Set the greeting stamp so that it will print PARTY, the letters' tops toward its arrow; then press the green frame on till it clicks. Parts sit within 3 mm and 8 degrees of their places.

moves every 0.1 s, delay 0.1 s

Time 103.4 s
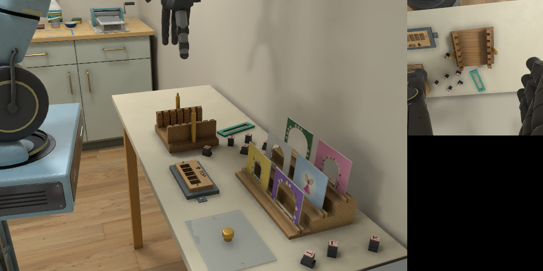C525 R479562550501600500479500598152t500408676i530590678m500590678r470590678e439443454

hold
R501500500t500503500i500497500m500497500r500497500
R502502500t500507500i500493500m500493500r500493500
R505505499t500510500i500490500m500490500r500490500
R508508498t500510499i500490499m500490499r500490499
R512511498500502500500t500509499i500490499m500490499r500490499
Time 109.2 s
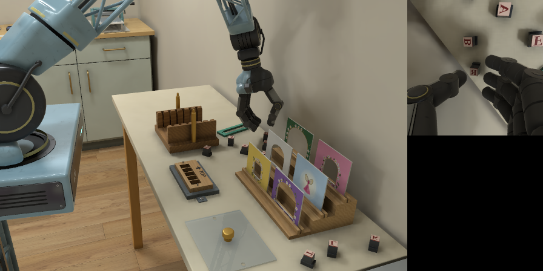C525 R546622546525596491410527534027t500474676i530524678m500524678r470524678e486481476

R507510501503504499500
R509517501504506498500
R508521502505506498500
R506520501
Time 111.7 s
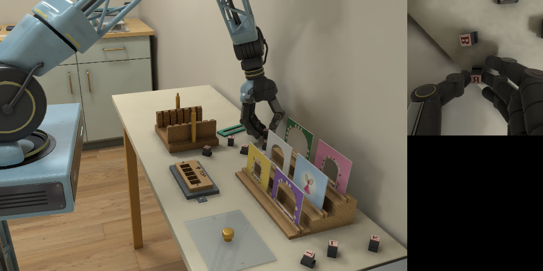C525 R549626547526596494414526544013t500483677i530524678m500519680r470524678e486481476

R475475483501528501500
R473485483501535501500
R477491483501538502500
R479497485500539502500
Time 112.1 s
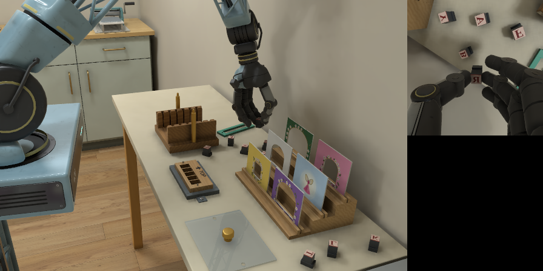C525 R540616540522597487438524574013t500483677i530524678m500519680r470524678e477473477

R480499485501540501500
R480499485501540501500
R480499484501539501500
R480500484501538501500
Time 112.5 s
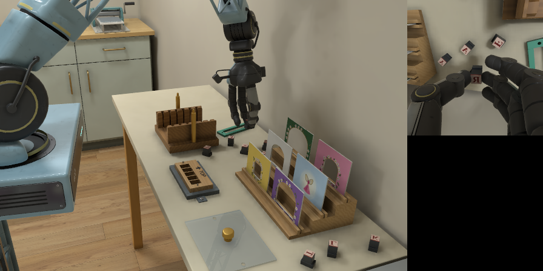C525 R531616534510597480487521597013t500483677i530524678m500519680r470524678e473471478

R480500483501539500500
R481499483502539500500
R481499483502538499500
R482499482501538499500
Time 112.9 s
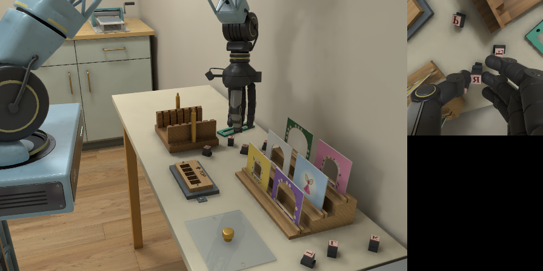C525 R523616527499598480541519589013t500483677i530524678m500519680r470524678e469467477

R481500481501539499500
R482500480501539499500
R483499479501539499500
R483499480501538499500
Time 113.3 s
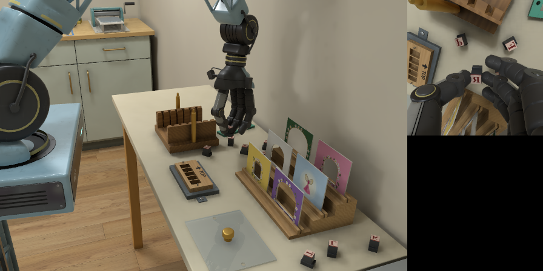C525 R515616519491598485582516555013t500483677i530524678m500519680r470524678e465462474

R484499480501538498500
R484499478500538498500
R484499478500539498500
R484500478500538498500
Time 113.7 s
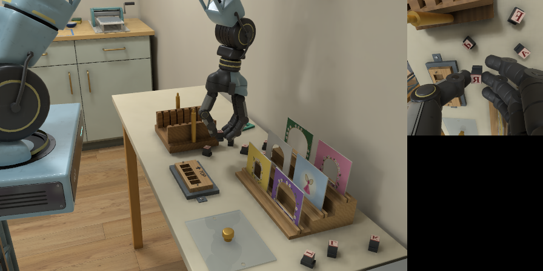C525 R509616512487599492599514510013t500483677i530524678m500519680r470524678e461458471

R485500478500538498500
R485499477499538499500
R486499477499538499500
R486500477498538498500
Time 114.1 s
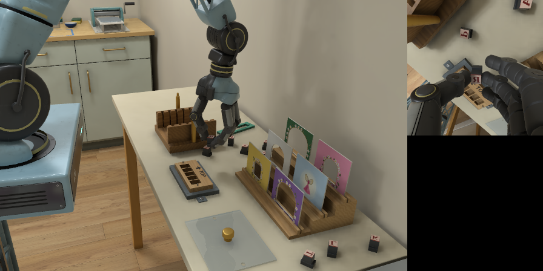C525 R502616502487599500586511450013t500483677i530524678m500519680r470524678e453452467

R486501477498538498500
R485501476498538499500
R484502475498536499500
R483505473498529499500
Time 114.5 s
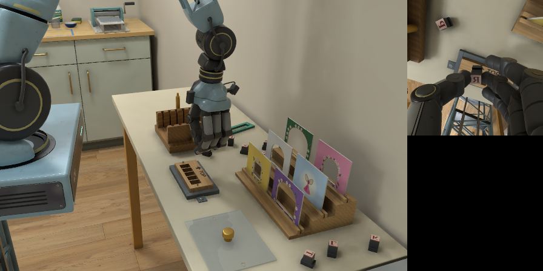C525 R496616494490599504553509416013t500483677i530524678m500519680r470524678e448450465

R483509473499521499500
R488510481499511500500
R495510490
R499507497
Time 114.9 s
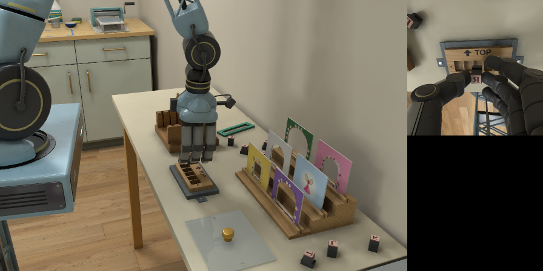C525 R490619484492600505523507403013t500483677i530524678m500519680r470524678e446448462

R500504499500500500500
R499501500
hold
hold
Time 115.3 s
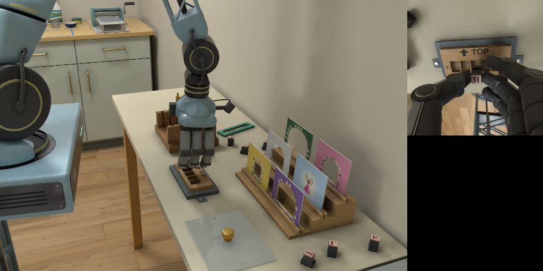C525 R490621483492600505523507403013t500483677i530524678m500519680r470524678e448449463

hold
R499502500500499500500
R499504501500498500500
R498508502500497500500
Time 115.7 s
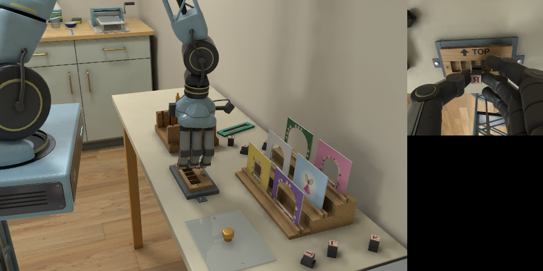C525 R489622483492600505524507403013t500483677i530524678m500519680r470524678e448449463

R498510502500496500500
R499512501
R500511500
R500509500
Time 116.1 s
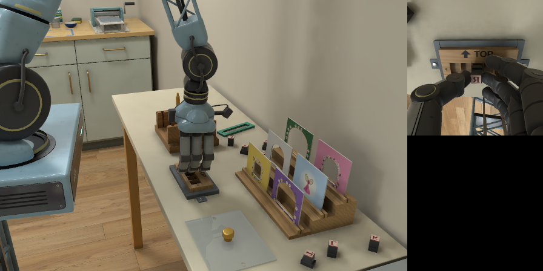C525 R489626484492600505528507404013t500483677i530524678m500519680r470524678e451451465

R500506500
R500503500
hold
hold
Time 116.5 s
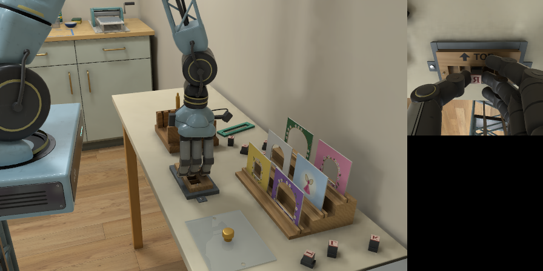C525 R489628484492600505528507404013t500483677i530524678m500519680r470524678e454453466

Rt500487500m500503500
Rt500488498m500505500
Rt500490496m500506500
Rt500490498m500503500
Rt500496501m500499500
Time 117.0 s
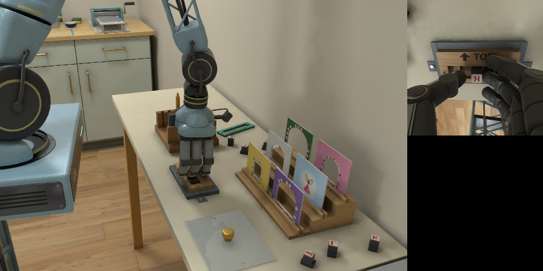C525 R489628484492600505528507404028t500473674i530524678m500524680r470524678e454453466

Rt500499502m500497500
hold
Rt500502501
hold
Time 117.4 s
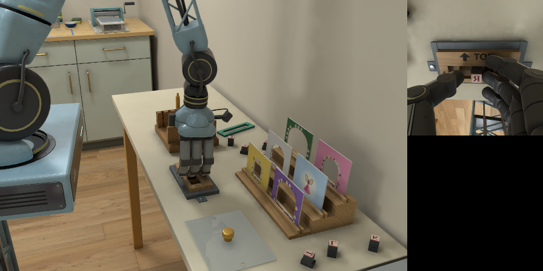C525 R489628484492600505528507404029t500470676i530524678m500522680r470524678e454453466

hold
hold
R500492500
R501483502500499500500
R503474512500494498500
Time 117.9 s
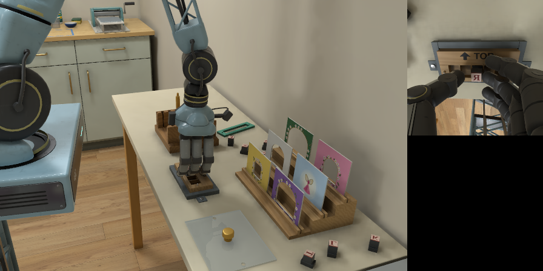C525 R489626484492600505528507404027t500471676i530524678m500522680r470524678e453452466

R507472524500488497500t500501500m500502499
R510479536501477495500t500502500m500502498
R512490542502468492500m500502498
R513498544503463491500m500502499
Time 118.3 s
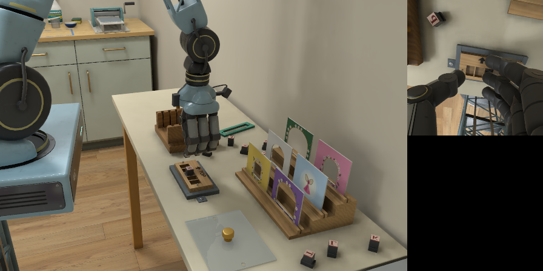C525 R493617497498600504556505417027t500472676i530524678m500523679r470524678e443448466

R513501544504463491500
R513505541505466493500
R511509537506471494500
R508513526504481497500
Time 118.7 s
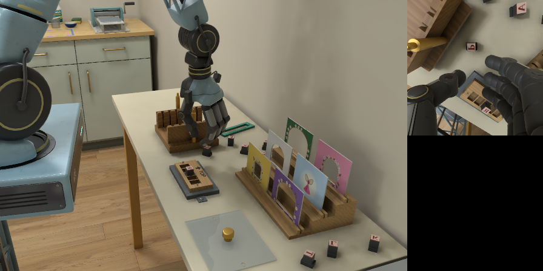C525 R497618513505599510586501449028t500473676i530524678m500524678r470524678e446450468

R504514513502492499500
R501510505
R500504501
R500500499501500499500
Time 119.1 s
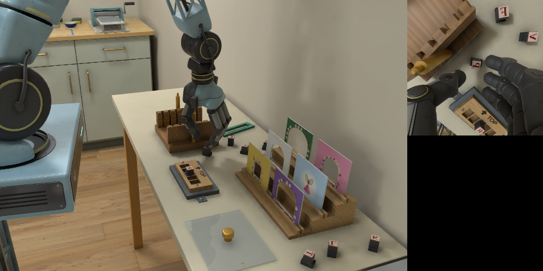C525 R499622518505599512591500460028t500473676i530524678m500524678r470524678e452454471

hold
hold
R502504502501500502500
R504509505502500504500
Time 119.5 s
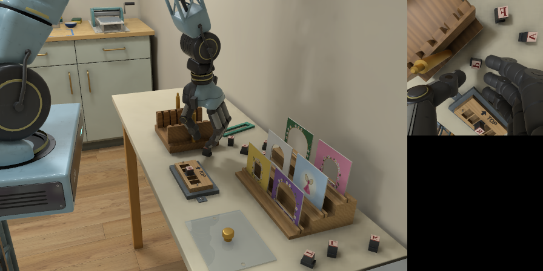C525 R499623518505599513592501460028t500473676i530524678m500524678r470524678e454454470

R505517506503500507500
R504522506503499507500
R503521504502499505500
R501515501
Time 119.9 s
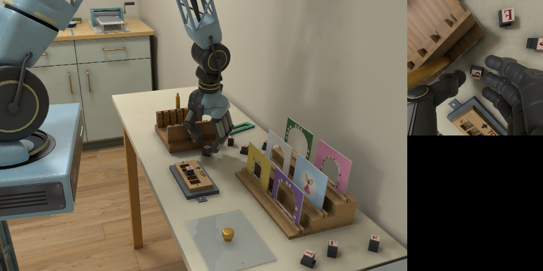C525 R501631521497599516592510461028t500473676i530524678m500524678r470524678e466461470

R500507500
R500502500
hold
hold
Rt500509500m500491500
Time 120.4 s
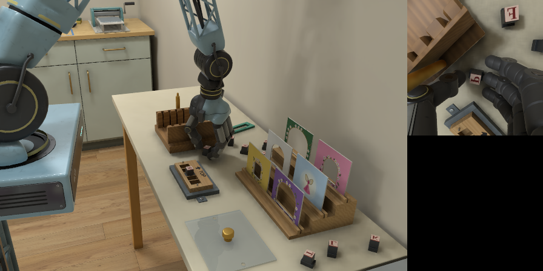C525 R501632521496599517591510461028t500473676i530524678m500524678r470524678e468462470

hold
Rm500492500
Rt500504499m500495499
Rt500505498m500492498
